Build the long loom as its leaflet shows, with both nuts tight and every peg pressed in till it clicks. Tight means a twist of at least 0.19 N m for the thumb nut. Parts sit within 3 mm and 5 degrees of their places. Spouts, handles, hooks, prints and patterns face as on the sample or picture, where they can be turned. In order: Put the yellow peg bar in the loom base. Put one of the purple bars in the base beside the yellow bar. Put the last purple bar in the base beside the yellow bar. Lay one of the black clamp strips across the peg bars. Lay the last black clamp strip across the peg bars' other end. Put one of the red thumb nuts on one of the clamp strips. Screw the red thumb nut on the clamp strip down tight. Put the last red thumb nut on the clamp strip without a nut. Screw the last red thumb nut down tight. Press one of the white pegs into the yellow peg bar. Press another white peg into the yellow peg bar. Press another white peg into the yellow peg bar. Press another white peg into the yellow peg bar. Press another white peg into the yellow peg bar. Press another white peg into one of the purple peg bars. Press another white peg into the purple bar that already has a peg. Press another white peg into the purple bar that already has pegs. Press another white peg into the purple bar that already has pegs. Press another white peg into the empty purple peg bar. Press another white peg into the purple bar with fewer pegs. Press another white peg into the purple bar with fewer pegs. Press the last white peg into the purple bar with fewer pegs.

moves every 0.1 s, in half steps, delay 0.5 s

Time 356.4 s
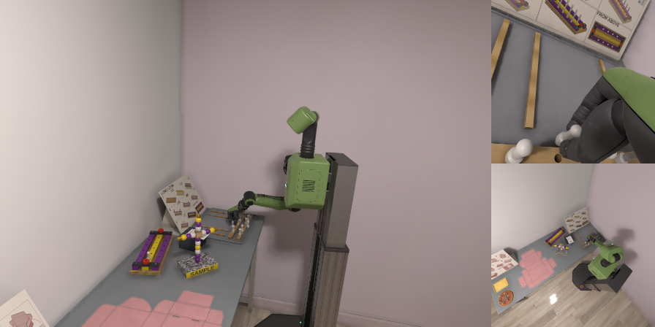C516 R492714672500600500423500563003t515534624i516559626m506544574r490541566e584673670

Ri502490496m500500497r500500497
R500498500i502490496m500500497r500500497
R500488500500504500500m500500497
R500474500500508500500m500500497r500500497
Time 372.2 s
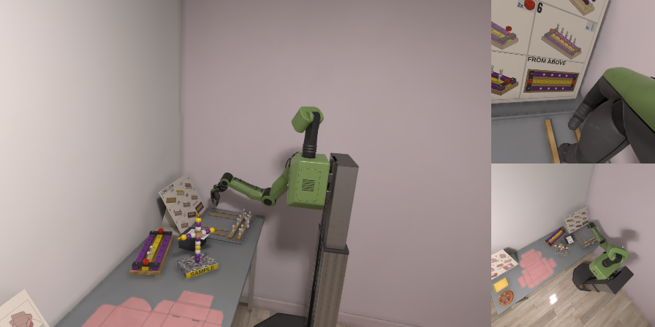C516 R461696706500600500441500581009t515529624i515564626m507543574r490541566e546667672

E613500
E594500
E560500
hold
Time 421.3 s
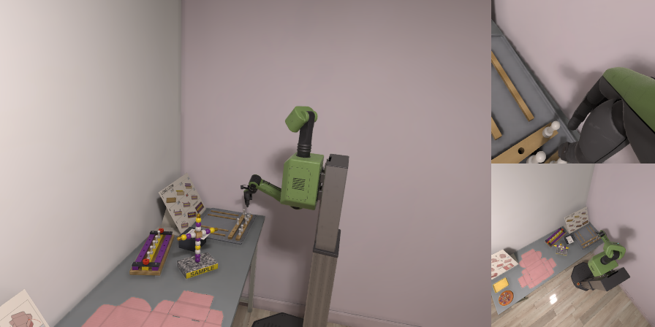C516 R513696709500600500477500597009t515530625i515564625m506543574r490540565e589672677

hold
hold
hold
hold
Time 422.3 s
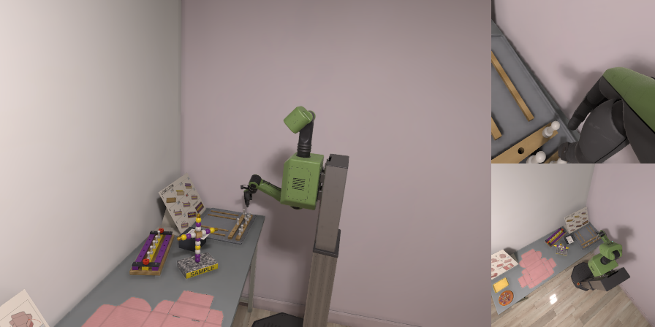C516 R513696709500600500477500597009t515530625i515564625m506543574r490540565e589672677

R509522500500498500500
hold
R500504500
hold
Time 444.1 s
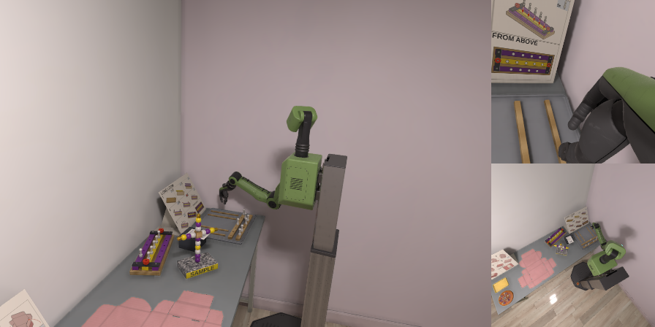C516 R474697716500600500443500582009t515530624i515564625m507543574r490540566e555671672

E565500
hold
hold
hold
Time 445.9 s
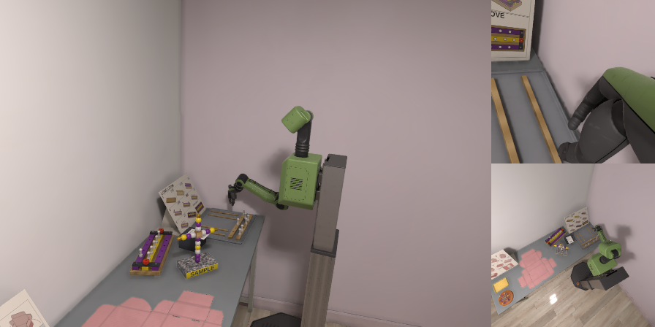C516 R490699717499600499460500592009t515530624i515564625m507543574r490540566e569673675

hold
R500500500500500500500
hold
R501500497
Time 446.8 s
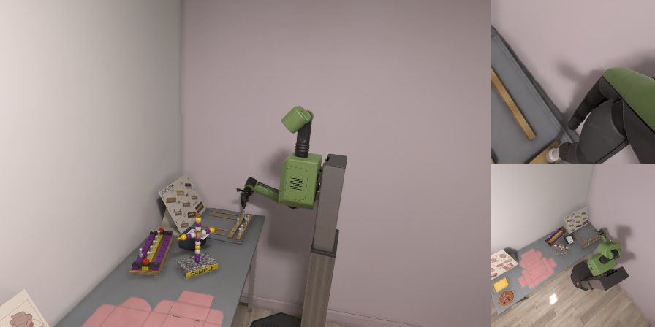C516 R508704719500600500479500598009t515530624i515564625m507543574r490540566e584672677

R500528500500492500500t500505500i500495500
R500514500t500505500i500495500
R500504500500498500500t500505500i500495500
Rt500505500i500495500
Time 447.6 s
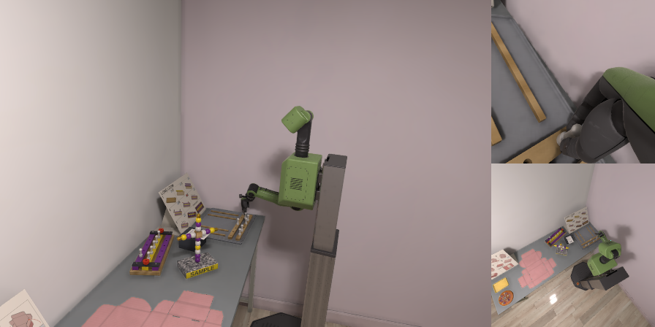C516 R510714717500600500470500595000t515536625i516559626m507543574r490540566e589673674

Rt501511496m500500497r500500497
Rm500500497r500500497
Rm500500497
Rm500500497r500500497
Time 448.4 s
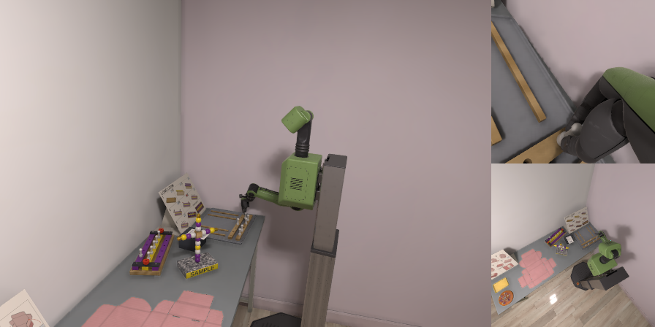C516 R510714717500600500470500595000t515538624i516557625m507543569r490540561e589673674

Rm500501498r500501499
R500492500500502500500
R500478500500506500500
R500464500500510500500m500501499r499501499
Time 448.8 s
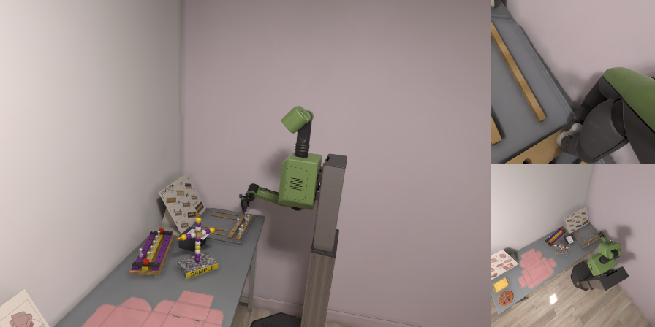C516 R510714717500600500470500595000t515538624i516557625m507544566r490541558e589673674

R500452500500514500500
R486448503500510500500
R464450504500502500500
R436456510500490500500
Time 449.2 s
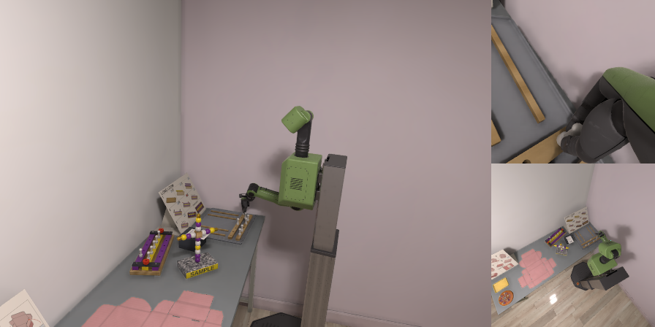C516 R510713717500600500471500596000t515538624i516557625m507545564r490542557e589673675

R408462517500478500500
R395466518500472500500
R399468517500472500500
R417472512500476500500
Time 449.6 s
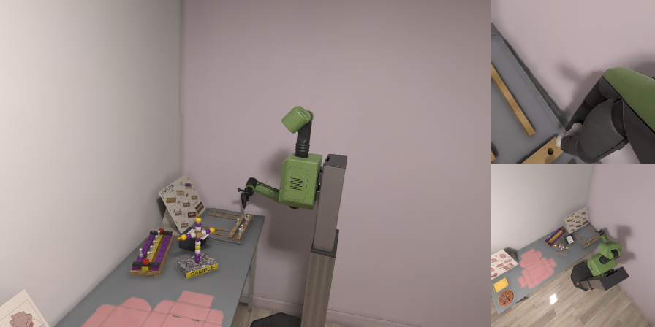C516 R508702718500600500478500598000t515538624i516557625m507545563r489543556e586672677

R442480509503482501500
R467490505501490502500
R487496502
hold
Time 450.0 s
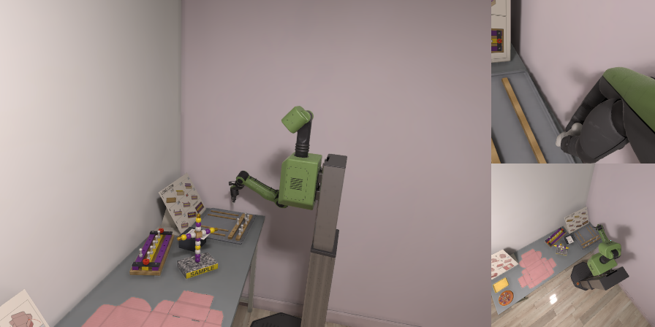C516 R488694721500600500463500593000t515538624i516557625m507545563r489543556e567671677

hold
hold
hold
hold
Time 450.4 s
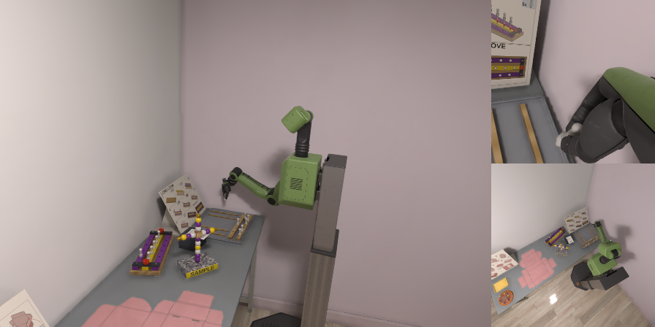C516 R477691723500600500453500588000t515538624i516557625m507545563r489543556e554668677

B500500505
B500500515
B501500527
B501500538
R497500499 B501500547
B501500555
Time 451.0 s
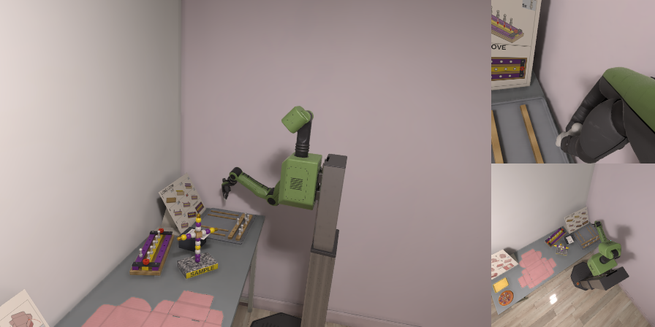C516 R477691723500600500453500588000t515538624i516557625m507545563r489543556e554668677

R499498498 B501500562
B501500568
R499500498500498500500 B502500573
R500500498 B502500576
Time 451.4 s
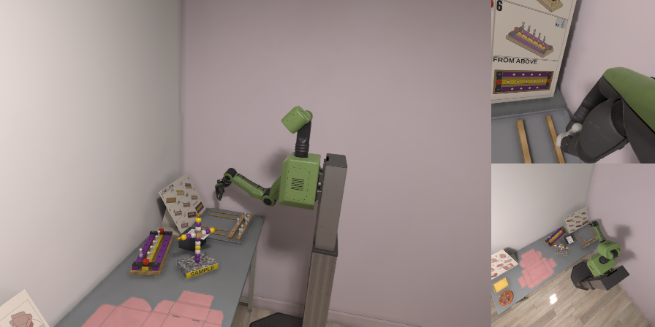C516 R464691713500600500445500583000t515538624i516557625m507545563r489543556e547668675

B502500578
B501500578
B501500576
B502500573
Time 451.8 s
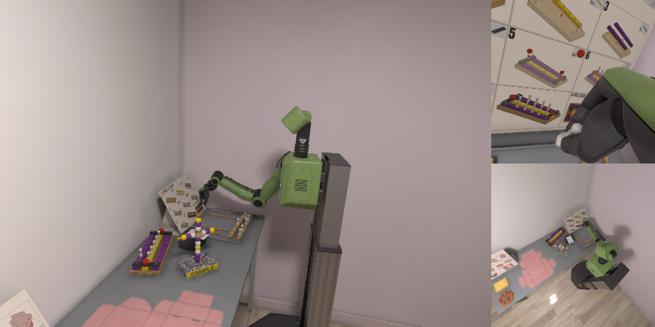C516 R441691688500600500429500571000t515538624i516557625m507545563r489543556e531668667

B502500569
B501500564
B501500556
B501500547
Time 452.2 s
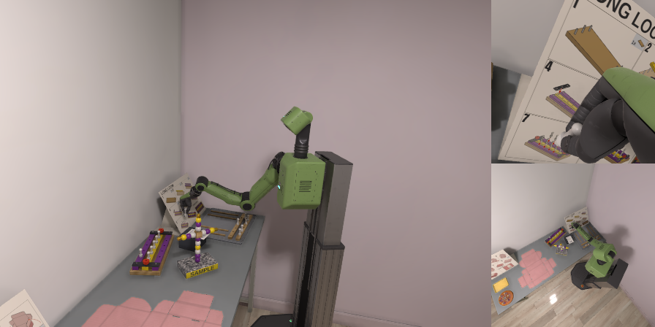C516 R420691652500600500414500552000t515538624i516557625m507545563r489543556e512668653

B501500538
R499500502 B501500528
B501500517
R501500503500502500500
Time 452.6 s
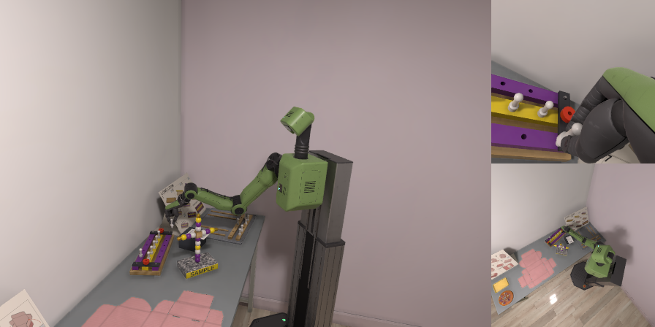C516 R409691617500600500406500533000t515538624i516557625m507545563r489543556e499668637

hold
hold
hold
hold
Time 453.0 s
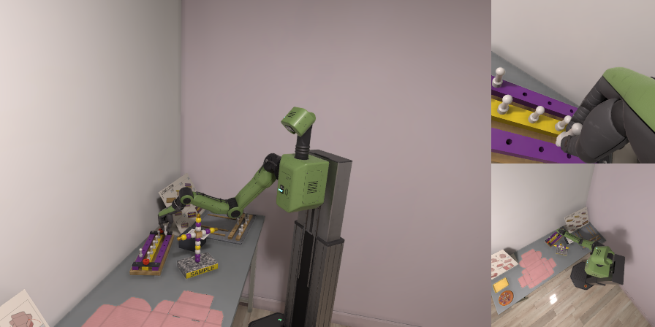C516 R406691599500600500403500523000t515538624i516557625m507545563r489543556e493668627

E498500
E483500
E455500
R500500500 E421500
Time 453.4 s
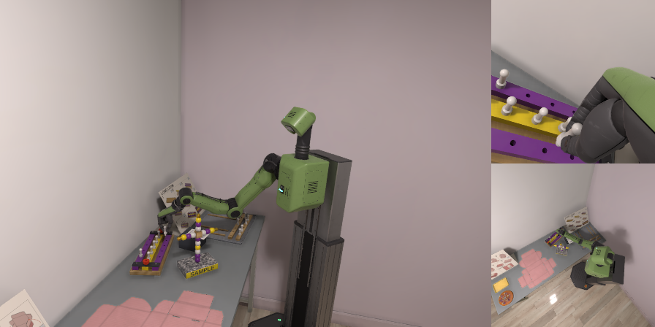C516 R407691599500600500403500523000t515538624i516557625m507545563r489543556e492668626

E391500
E372500
E367500
E377500
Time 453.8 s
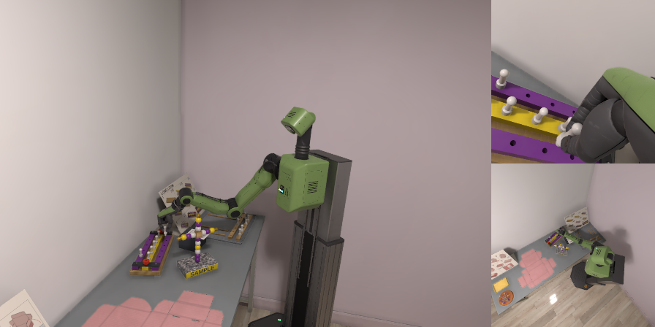C516 R407691599500600500403500523000t515538624i516557625m507545563r489543556e492668626

E400500
E435500
hold
hold
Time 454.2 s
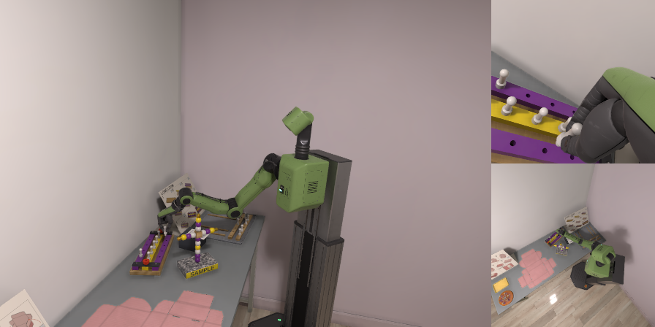C516 R406691599500600500403500523000t515538624i516557625m507545563r489543556e492668626

hold
hold
hold
hold
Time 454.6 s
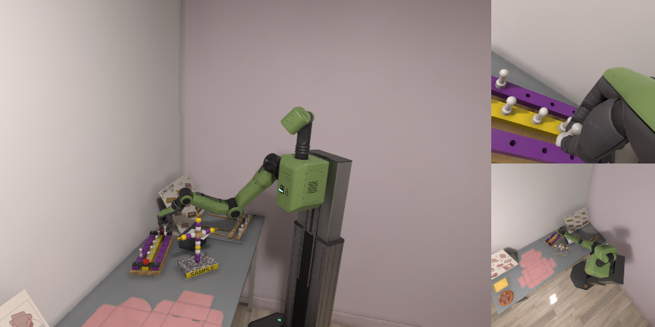C516 R406691599500600500403500523000t515538624i516557625m507545563r489543556e492668626

R485500491500496500500
R467502481500492500500
R439504467499486498500
R420506458502482499500
R415510454500480500500t501510497i502488496
R424516458499482503500
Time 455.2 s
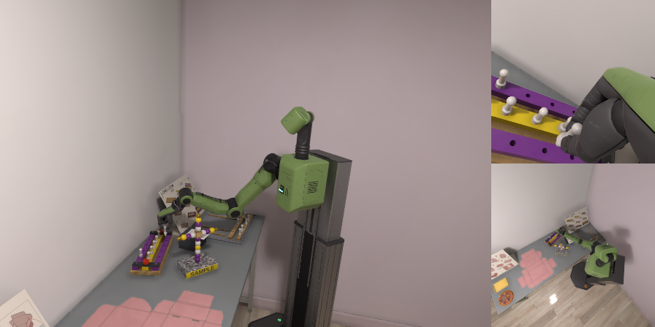C516 R406691599500600500403500523000t515538624i516557625m507545563r489543556e492668626

R449528471499486503500
R475540487499492503500
R491544496499496503500
R497540499
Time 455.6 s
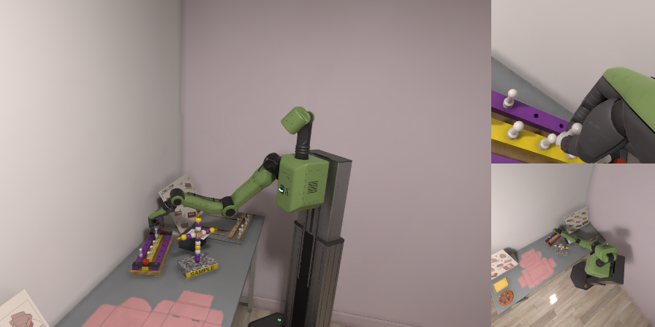C516 R394692592501600500401501514000t515538624i516557625m507545563r489543556e484662617

R500524500500498500500
hold
hold
hold
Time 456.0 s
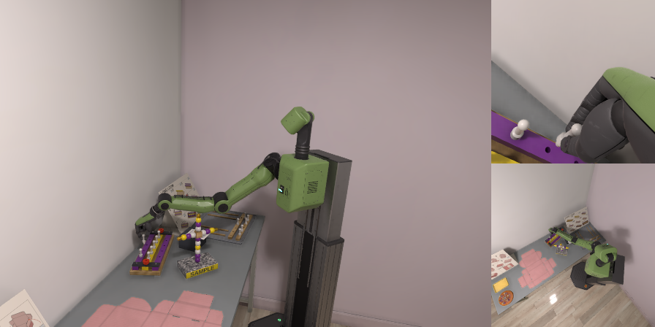C516 R383696586501600500400501504000t515537624i516556625m507545563r489543556e477653608

R499504503
R500510504
R499512503
R501514502
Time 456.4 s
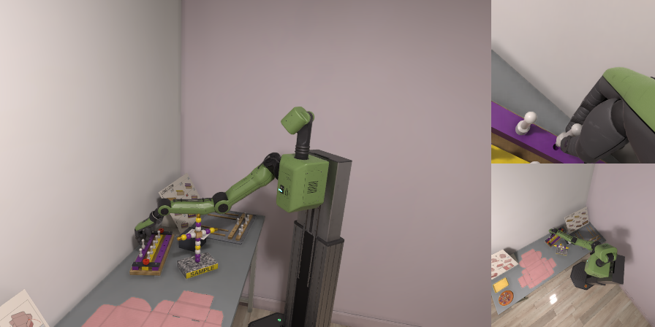C516 R382703585500600500400500502000t515537624i516556625m507545563r489543556e477653608

R500508500
hold
hold
hold
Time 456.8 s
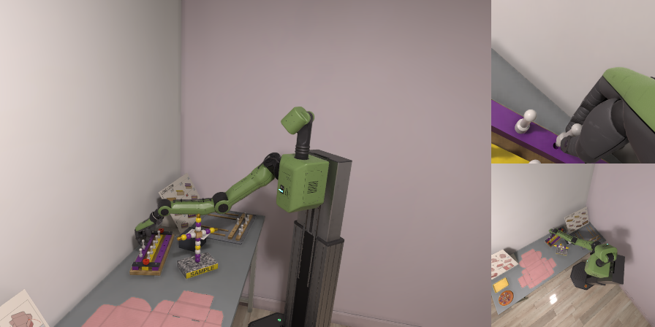C516 R382705586500600500400500502000t515537624i516556625m507545563r489543556e477653608

hold
R502506499
R503510501
R503516501
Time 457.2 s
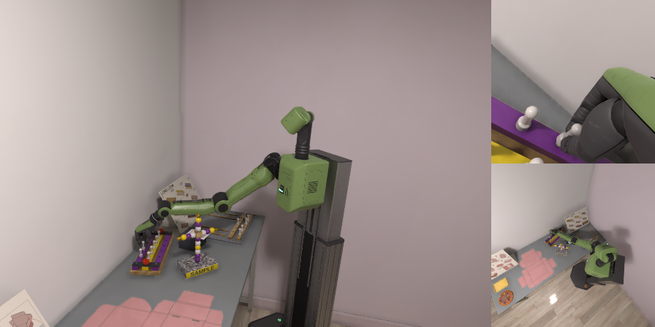C516 R382706586500600500400500502000t515537624i516556625m507545563r489543556e477653608

R501522502500498500500
R502530503
R502536503
R505540504
R505546504
hold
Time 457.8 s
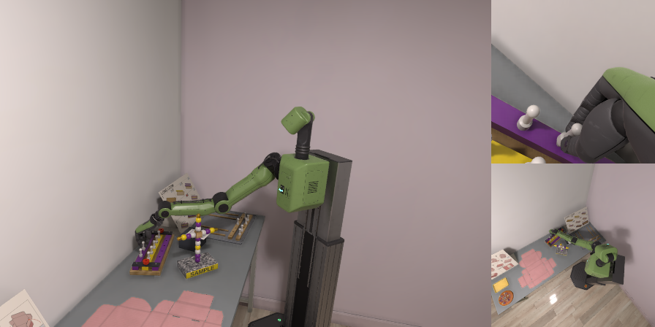C516 R382707586500600500400500502000t515537624i516556625m507545563r489543556e477653608

R505538504
hold
hold
R504520502
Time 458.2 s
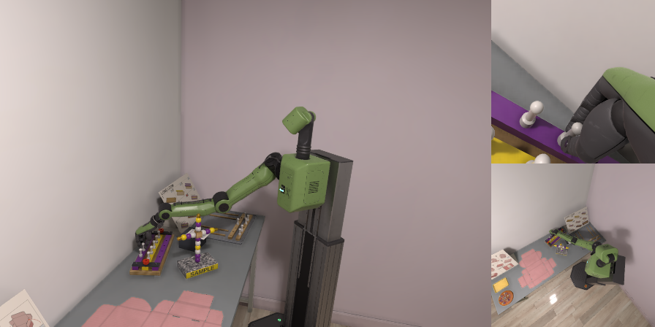C516 R382709586498600499400498501000t515537624i516556625m507545563r489543556e477653607

R503504501t501510498i501493498
R503498501t500503499i500497499
R503494501t500499500i500500499
R503494501t500497500i500501500
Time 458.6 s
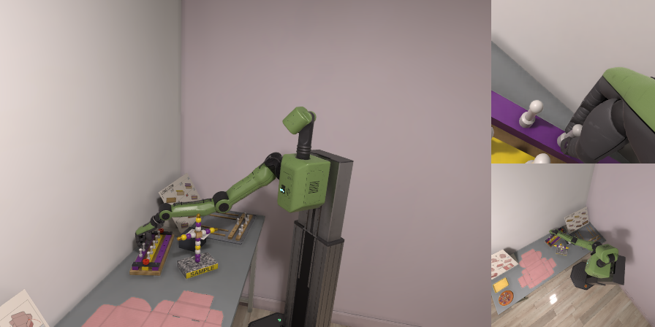C516 R382710586498600499400498501000t514536624i516555625m507545563r489543556e476653607

Rt500496500i500502500
Rt500495500i500503500
Ri499505500m500498503r500498504
Rm500499504r501497506
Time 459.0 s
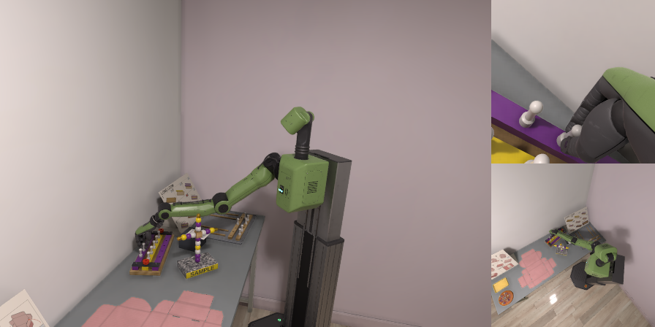C516 R382709586500600500400500501000t514536624i516557625m507545563r489543556e477654608

R500496500500502500500m499500506r501498508
R500482500t501499500i500502500m500500504
R500470500500502500500m500498505r500500504
R501464502500502500500m500498504
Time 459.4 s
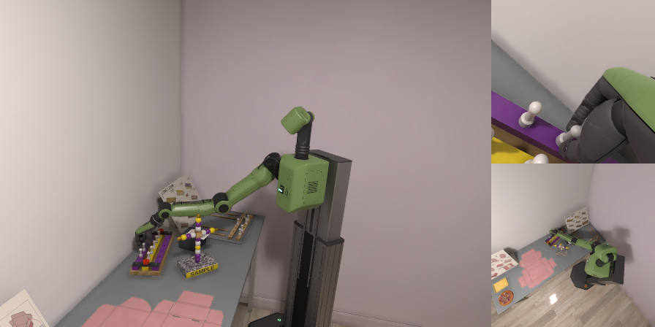C516 R382708586500600500400500501006t514531624i516560625m507545563r489543556e477654608

R506462501500502500500m500499504
R518468503499504498500r500500501
R539476506501506497500
R567486513502506499500m499501501
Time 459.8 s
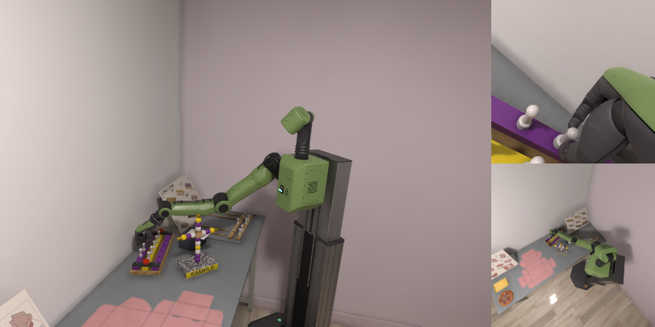C516 R382706586500600500400500502009t515530624i515564625m507544569r490540564e477654608

R587492519500506500500
R590496519500508500500
R579498517500506500500m500501501
R558502511500504500500
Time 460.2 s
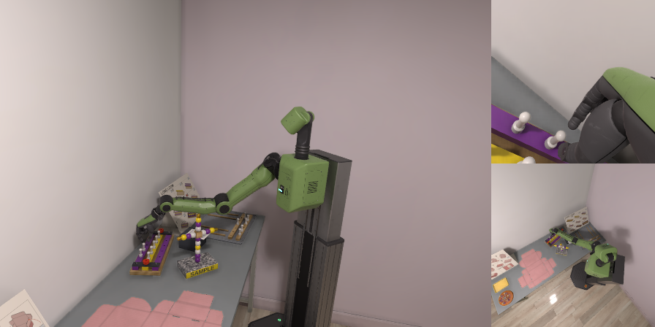C516 R385698587500600500400500505009t515529624i515565625m507542573r490540566e478655610

R536502506499504498500
R517502501
R504500500
hold
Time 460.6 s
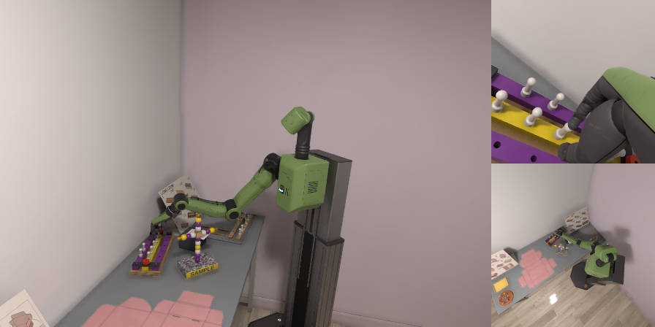C516 R403696591500600500400500510009t515529624i515565625m506543574r490540566e490667619

hold
hold
hold
hold
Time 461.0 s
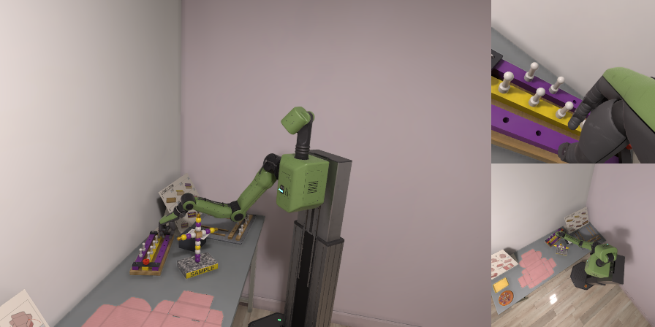C516 R410696592500600500401500512010t515529624i515565625m506544574r490540566e497671623

R499502498
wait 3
B500500497
B500500488
B499500476
R501498502 B499500465
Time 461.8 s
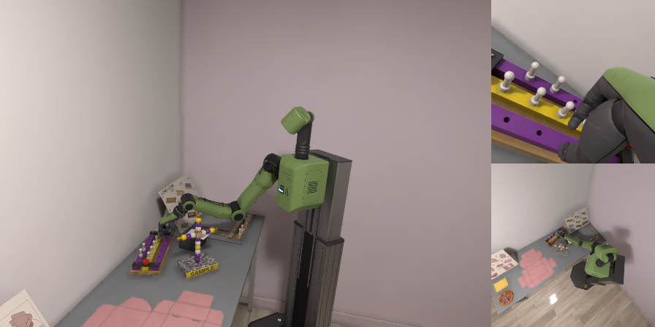C516 R410697592500600500401500512010t515529624i515565625m506544574r490540566e497671623

R502498503 B499500455
B499500446
B499500438
R501500502 B499500432
B498500428
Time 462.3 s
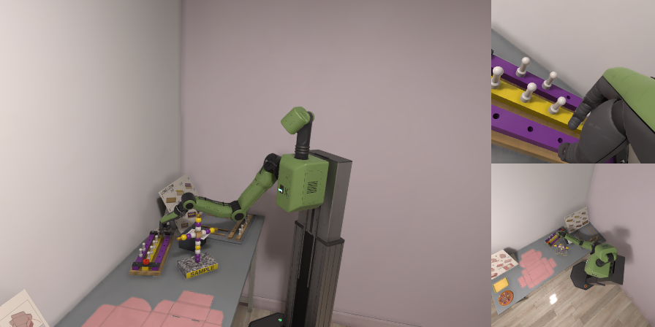C516 R410697598500600500401500515010t515529624i515565625m506544574r490540566e498671626

B498500425
B498500422
R500500500 B499500421
B499500423
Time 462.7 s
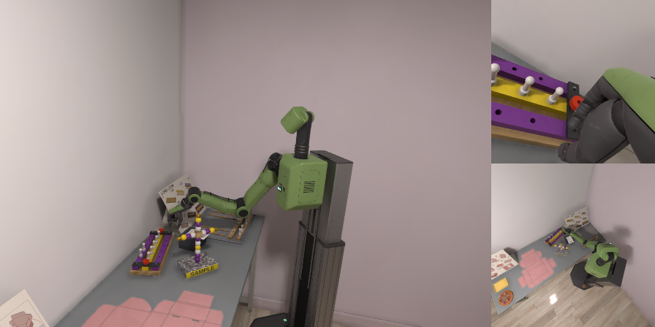C516 R415697625500600500405500531010t515529624i515565625m506544574r490540566e506671638

B498500428
B498500432
B499500438
B499500445
